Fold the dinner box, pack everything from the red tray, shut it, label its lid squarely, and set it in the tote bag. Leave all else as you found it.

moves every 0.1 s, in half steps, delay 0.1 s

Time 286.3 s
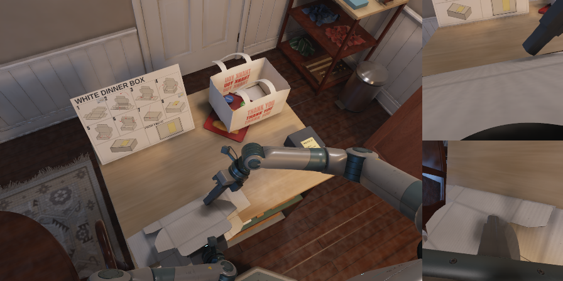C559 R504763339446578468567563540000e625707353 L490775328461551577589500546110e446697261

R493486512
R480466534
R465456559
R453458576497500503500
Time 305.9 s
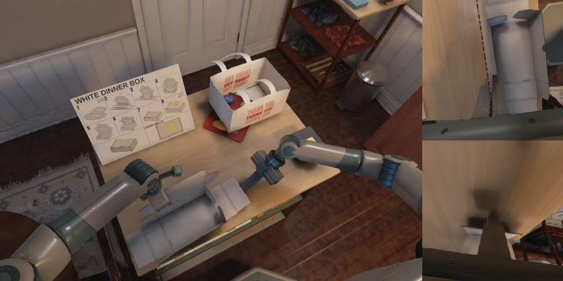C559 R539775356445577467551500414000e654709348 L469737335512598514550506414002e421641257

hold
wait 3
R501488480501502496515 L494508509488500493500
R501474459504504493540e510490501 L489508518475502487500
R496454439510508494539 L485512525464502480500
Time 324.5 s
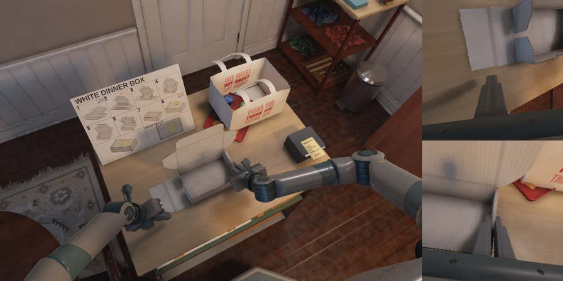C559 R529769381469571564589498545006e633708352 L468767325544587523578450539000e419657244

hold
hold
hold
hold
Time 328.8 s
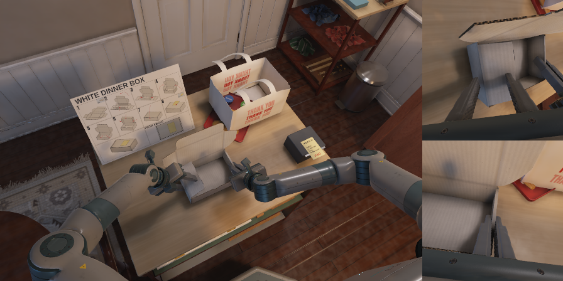C559 R529769382470571564589498545006e633708352 L488762358543586527577450539054e432655276

L501516498510488534500
L503514497512490532500
L501512496512490532500e510520509
L499514498513490535493e505552491
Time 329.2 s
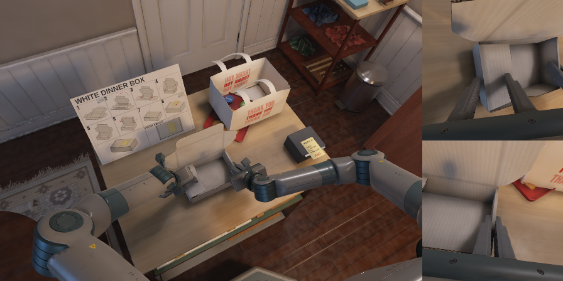C559 R529769382469571564589498545006e633708352 L488765359524591534583463541050e434650282

L494516500516490542500
L491516502521490547492
L489512501526490550500
L489512501528492549490
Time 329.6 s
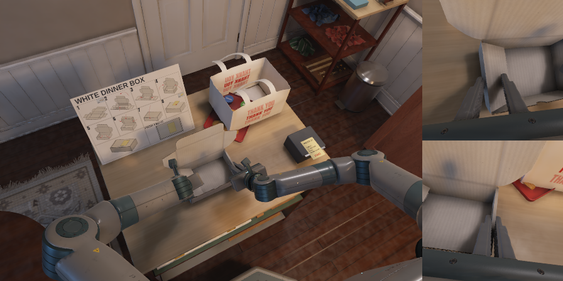C559 R529769382470571564589498545006e633708352 L487768358500590543588479543036e436661281

L486512498529494547500e534566511
L486510498526496540484e532556511
L483502495524496533500
L486498496520498526492
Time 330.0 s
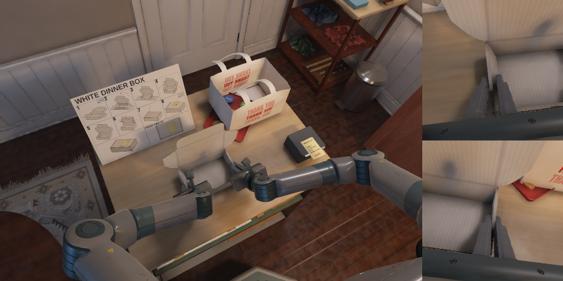C559 R530769382470571564589498545007e633708352 L485769358476579557589496545015e441671282

L488500497513500520493
L490502499507498514494
L492504500502498509495
hold
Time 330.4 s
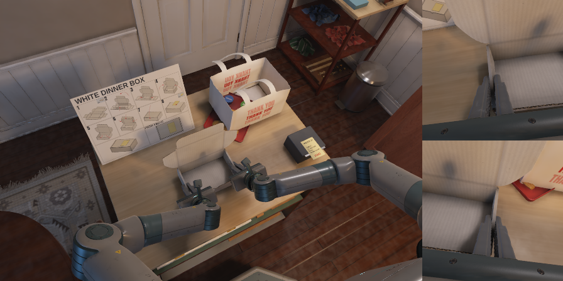C559 R530769382470571564589497545007e633708352 L484768358468571563590501545008e443674282

hold
hold
hold
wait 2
R500504494500498500520
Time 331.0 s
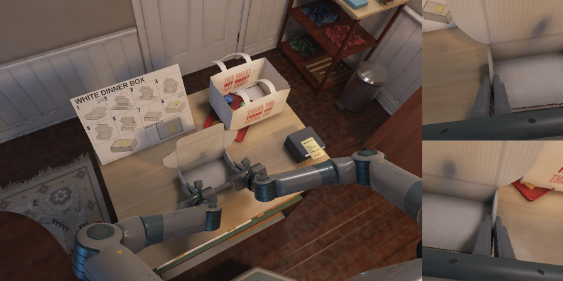C559 R530769382470571564589497545007e633708352 L484768358468571563590501544006e443674282

hold
L496504499
R501498498
R507480481492498500500 L497504497499500502505
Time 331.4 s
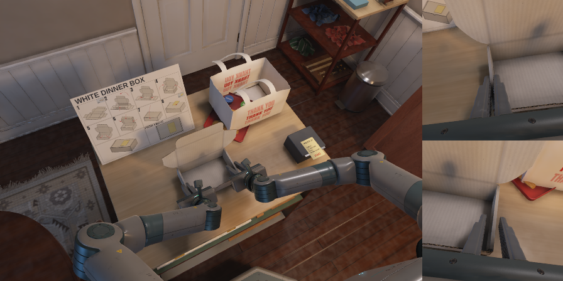C559 R530770381469571564589497545027e633709352 L484768358468571563589501545006e443674282

R519448453479498501500
R508420438467496501500e516464531
R474408441460496504500e483456541
R427418457456494503495
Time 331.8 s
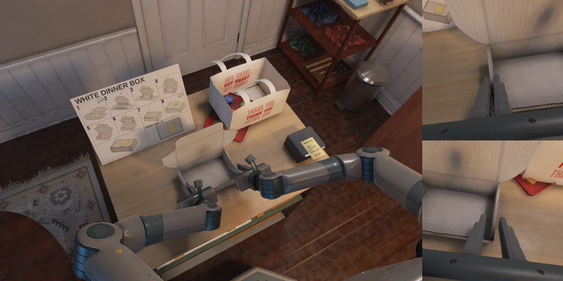C559 R529758372467581549588507547027e635704355 L483768358467570563589501545006e443674282

R390438470456494503500
R367460477456494503495
R359474479458494503500
R358484482458494503495e369472502
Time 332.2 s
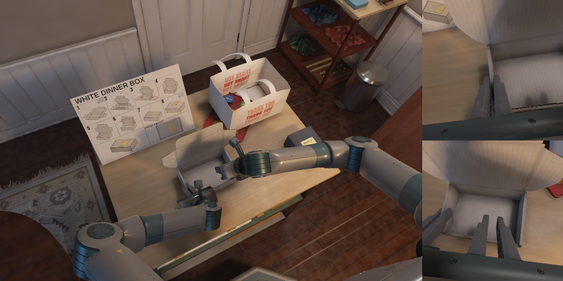C559 R507751369465590526586520546011e618699359 L483768358468571563589501545006e443674282

R358492489460496504500e367468495
R364512497464496503497
R377542502472496503500
R408550504485498502497
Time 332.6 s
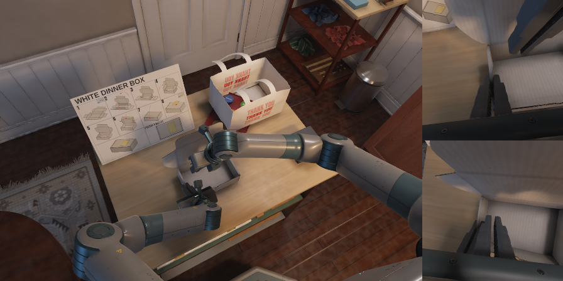C559 R484755368464593506585530543000e596695357 L483768358468571563589501545006e443674282

R448538502
R481516501499500502500
hold
R504500501
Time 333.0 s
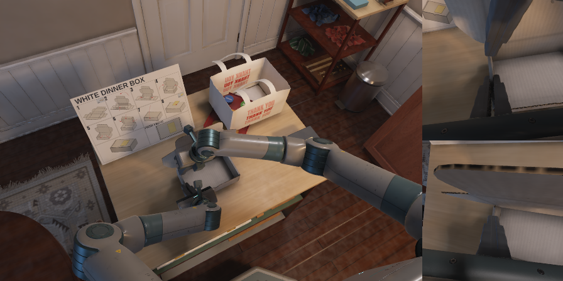C559 R480758368464593505585531543000e589695354 L483768358468571563589501545006e443674282

hold
R502502501
R502514501
R504528501
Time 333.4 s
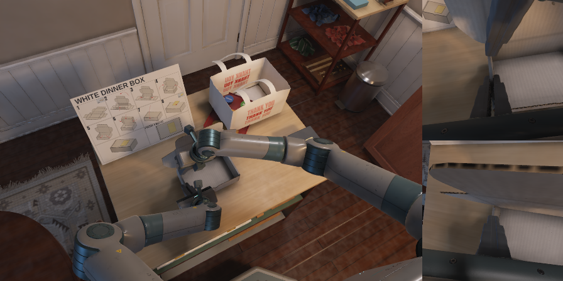C559 R480759368464593505585531543000e589695354 L483768358468571563589501545006e443674282

R504538499
R502538499
R502540499
R502548499
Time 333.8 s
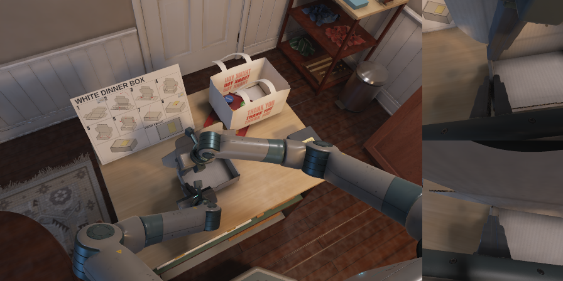C559 R480762369463593505584532543000e589697352 L483769358467570563589501545007e443675281

R504548499
hold
hold
R504546499
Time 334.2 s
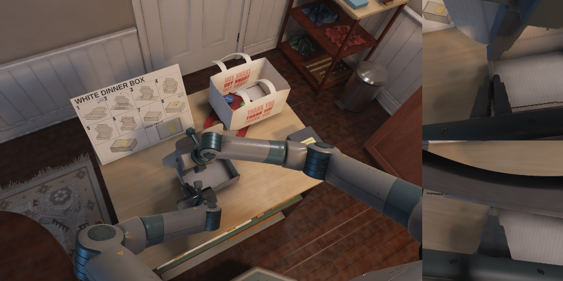C559 R480763369461592504584533543000e589697352 L483769358467570563589501545007e443675282

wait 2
R504516499 L501502498498500501490
R511488499
R535458493501494488500e516478527
R570430488500486484500e538466545 L499502498498500501520
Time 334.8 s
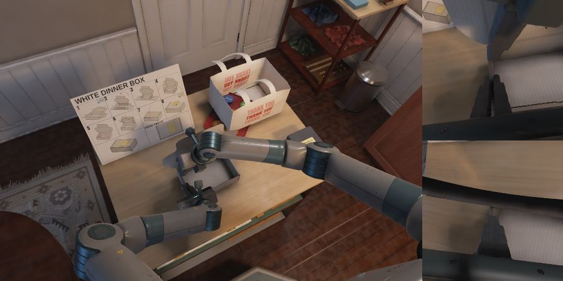C559 R482760368465593504584530545000e590697353 L483769358467570563590501545006e443675282

R612426483499480481500
R643450483497476481500 L505498491
R660468498497476481500 L515472475
R664474515497476481500 L523448454496500499500e483472495
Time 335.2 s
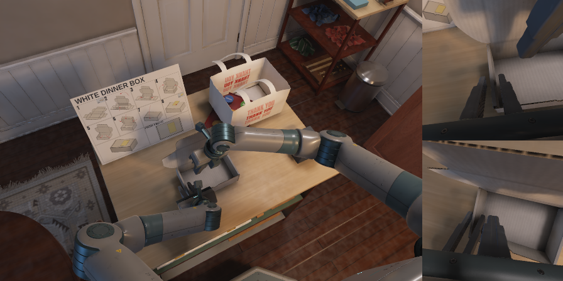C559 R501752367473596500581523554000e604693362 L484768357467570563589502545026e443675282

R662474529497476479500 L519426439479508494500e462426494
R658472536497476479500 L503416435458518487500e446378492
R652466543497478479500 L466416447445524483500e435342480
R642460551497478481500 L434422461439526481520
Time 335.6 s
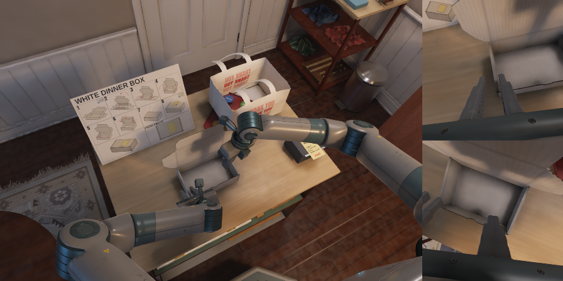C559 R531747374486599496575513565000e623688368 L483754346477585548594505535028e435658280

R619446565497478481500 L416420473439524480500e445350456
R597434578497478481540 L416414480441522480500e457392451
R579420592497480481540 L427400478442522478500e467432452
R570414602497480481539 L434390474440524478500e483448473
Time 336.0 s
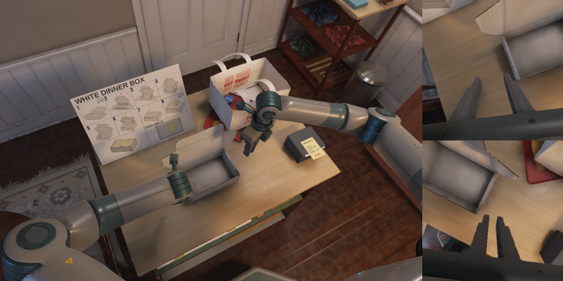C559 R547736388497600493567507574053e632677373 L469740342492598518598505520046e426638271

R542416613497478481500 L454402477449522480500
R505426621497478481500 L477436486
R476444612498480483500
R467458591500484485500
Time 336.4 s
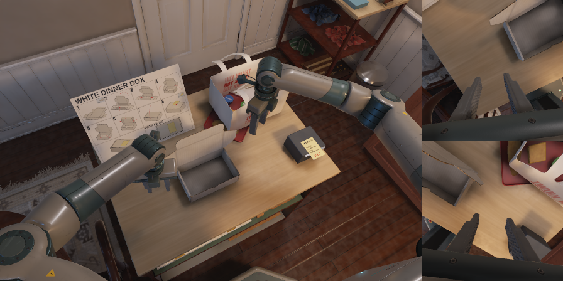C559 R548724408508599491558503582054e623664378 L464729340500600501599500512046e425632269

R474474557 L499498498498500499500
R486486527503494495500
hold
L505496497
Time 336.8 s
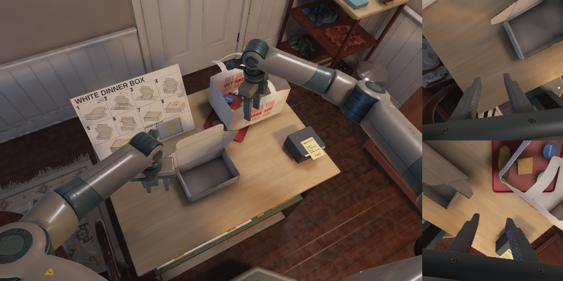C559 R545722413512599492555500584054e613660379 L464729340500600500599500512046e425632270

hold
hold
hold
R501498498
hold
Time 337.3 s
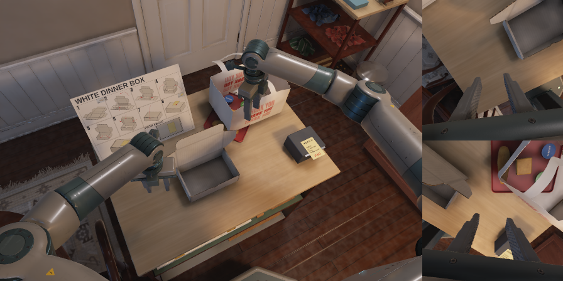C559 R545722413512599493555500584054e613660379 L464729340500600500599500512046e426632270

R503498497
hold
hold
hold
hold
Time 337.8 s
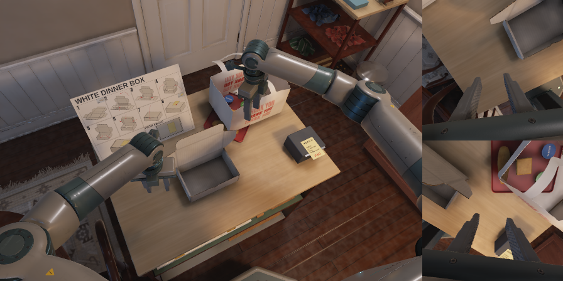C559 R545722413512599493555500584054e614660379 L464729340500600500599500512046e426632270

R505498497 L504498499
R509498498500502500500 L506498502 B500500502
R511498499 L507498504500502500500 B500499504
R515498498 L509498506 B501499505
R519498499500502500500 L512498508500504500500 B501499506
R523498500500504500500 L514498510500504500500 B501499507
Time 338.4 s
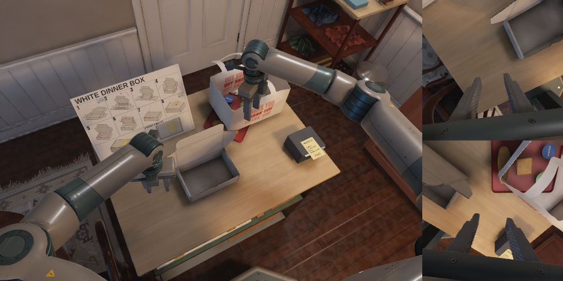C559 R545722413512599493555500584054e614660380 L464729340500600500599500512046e426632269

R525498499500504500500 L515500513500504500500 B501498509
R530498498500506500500 L517498513500504500500 B501498510
R535498500500506500500 L520498516502506501500 B501498511
R538500499500506500500 L524496518502506501500 B501498512
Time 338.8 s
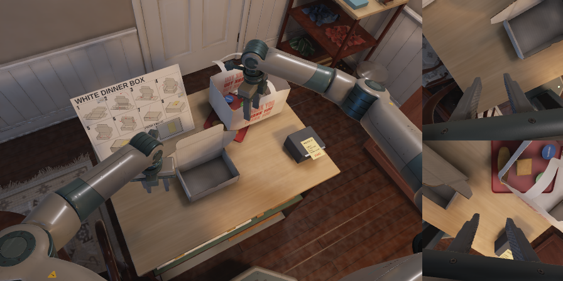C559 R545722413512599493555500584054e615661382 L464729340500600500599500512046e427632269

R540498500500506500500 L525498520502508501500 B502498514
R544498500500508500500e534498505 L524498523500508500500 B502498515
R546498501500508500500 L526498523500508500500 B502497516
R551498501500508500500 L529498525500508500500 B502497517
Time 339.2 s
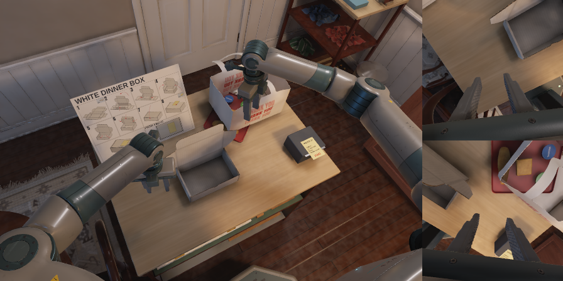C559 R545722413512599493555500584054e616661385 L464729340500600500599500512046e428633268

R553498500499508502500 L533498527500508500500e522500540 B502497518
R558498500497510501500 L534498528500510500500 B502497519
R559498502498510499500 L534498528500510500500 B502496520
R560498501498510499500 L535498531500510500500 B502496521
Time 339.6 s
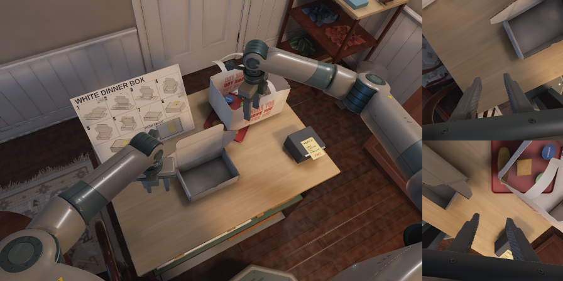C559 R545722413511599493555500584054e618661389 L464729340500600500599500512046e430633267

R563498501500512500500 L536498533500510500500 B502496521
R565498501500512500500 L537498534500512500500 B502497522
R568498501500512500500 L538498533502512501500 B503496523
R567498499500512500500 L540498533502512501500 B503496523
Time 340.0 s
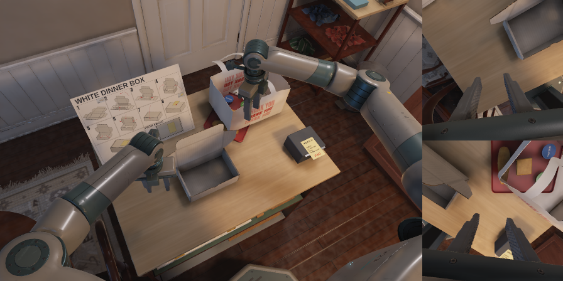C559 R545722413511599493555500584054e619662393 L464729340500600500599500512046e433634266

R570498499500512500500 L540498536502512501500e527502545 B503496524
R572498501500512500500 L541498537500512500500e528502546 B503496524
R573496499500512500500 L542498536500512500500e529504548 B503496525
R575498501498512499500 L544500536500512500500e530510549 B502496525
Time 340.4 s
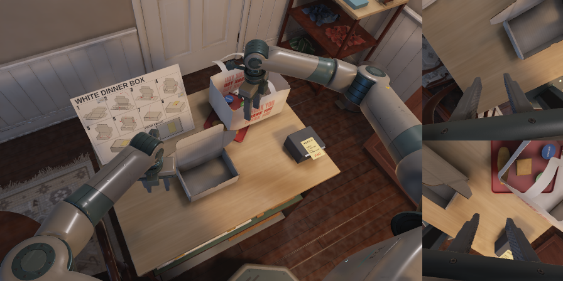C559 R545722413511599493555500584054e621662397 L464729340500600500599500512046e436634265

R574498500498512499500 L545498538500512500500e530506548 B502495526
R574496499499514497500 L545498537500514500500 B503495526
R575498498500514500500 L543498537500514500500 B503496526
R575498500500514500500 L544500539501514498500 B503496526
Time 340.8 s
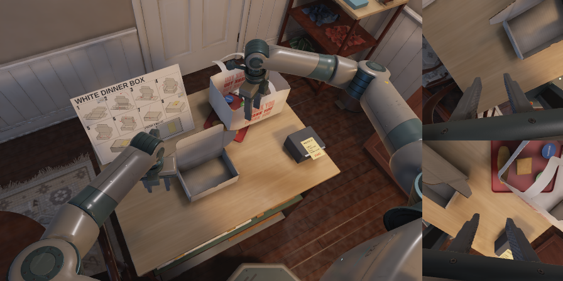C559 R546722413511599492555500584054e622661402 L465729341500600500599500512046e439635264

R574498498500512500500 L542498537503512500500 B503495526
R576496498500512500500 L543496536502512501500 B503495526
R576498500500512500500 L544498538502512501500 B503496525
R576498501500514500500 L544498538500514500500 B503496525
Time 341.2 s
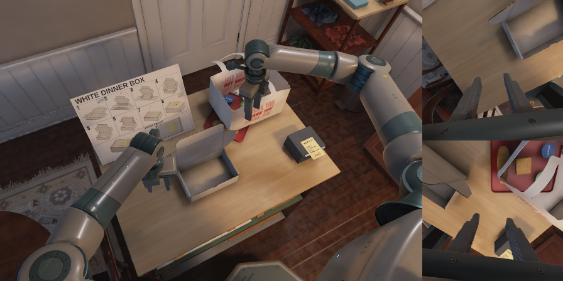C559 R546722413511599493555500584054e623659406 L465729341500600500599500512046e443636262

R572498500498514499500 L543498536500514500500e530506548 B503496525
R571496500498512499500 L541498535500512500500e529504546 B503496525
R571496499499512499500 L540498536500512500500e530500545 B503496524
R571496500500512500500 L540498534501512499500 B503496524
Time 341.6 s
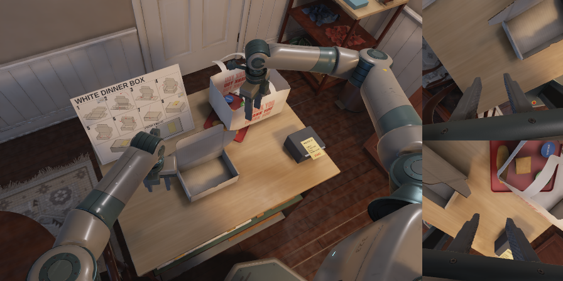C559 R546722413511599492555501583054e624656410 L465729341500600500599500511046e446636262

R569498500501512499500 L539498534503512500500 B502496523
R566498498500512500500 L541498532501512501500 B502496523
R565496498500510500500 L539498531501510501500 B502496522
R562496499500510500500 L537498531500510500500 B503496521
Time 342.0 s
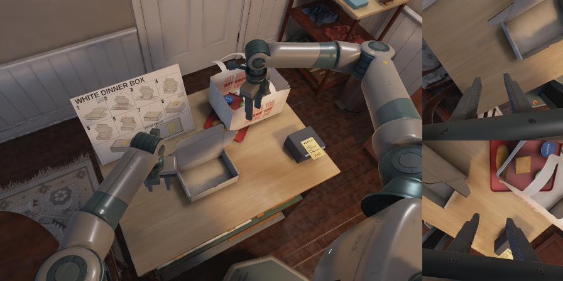C559 R546722413511599492556500583054e624651413 L465729341500600500599500511046e449637261

R559498500500510500500 L534500528500510500500 B502496520
R557498500500510500500 L532498527500510500500 B502497519
R555498500500510500500 L531498526500510500500 B502497518
R553496497500510500500 L531496524500510500500 B502497517
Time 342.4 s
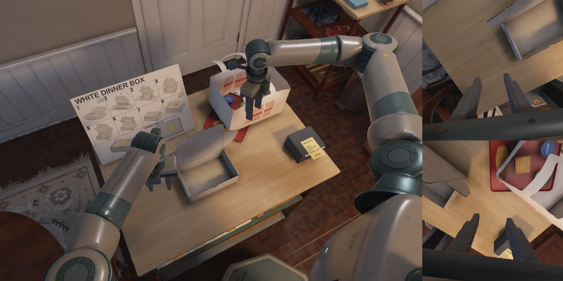C559 R547722414511599493556500583054e625646415 L465729342500600500599500511046e452638260

R550496498500508500500 L529498523500508500500 B502497517
R546498499500508500500 L527498522503508500500 B502498515
R543498500499506498500 L526498520503506500500 B502498514
R539498498500506500500 L522498519500506500500e517502525 B501498513
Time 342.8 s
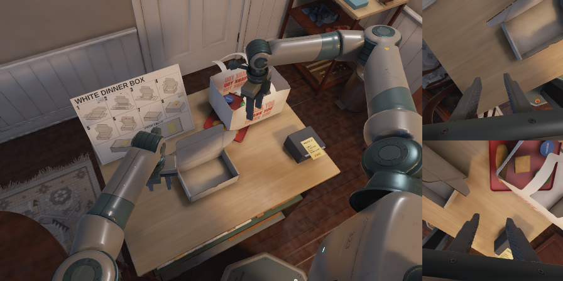C559 R547722414511599493556500583054e624642417 L465729342500600500599500510046e454639260

R535496496500506500500 L522498516500506500500e516498525 B501497512
R533496498500506500500 L519498513500506500500 B501498510
R529496499500506500500 L517496513 B501498509
R526498499 L515498511500504500500 B501499508
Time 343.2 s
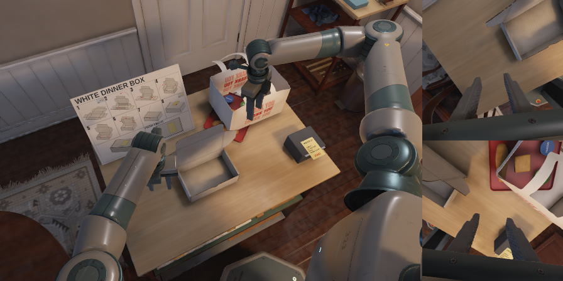C559 R548722414511599492556500583054e624638418 L466729342500600500599500510046e455638260

R520498498500504500500 L512498506 B501499507
R518498497 L511498505500504500500 B501499505
R512498497 L507498503 B500499504
R511498498 L507498503
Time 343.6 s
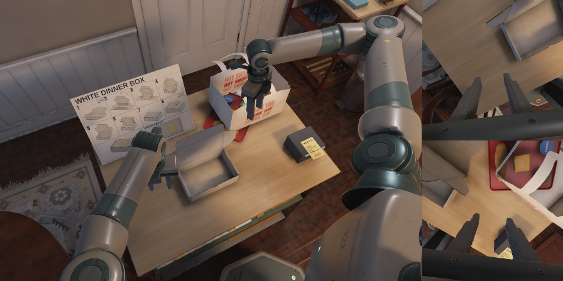C559 R548722414511599492556500583054e624636418 L466729342500600500599500510046e456639260

hold
R505496497
hold
L501498497
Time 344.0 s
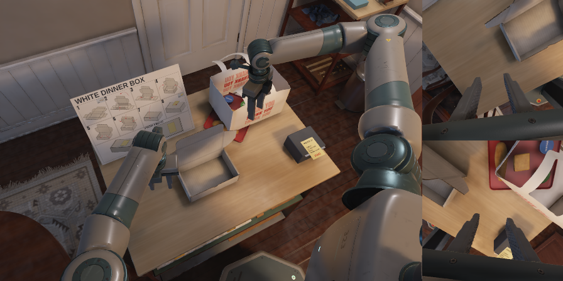C559 R549722414511599492556500583054e624636418 L466729342500600500600500510046e457639260

hold
hold
R456504517499494491500
R411512536496490483500
R370518551494486477500
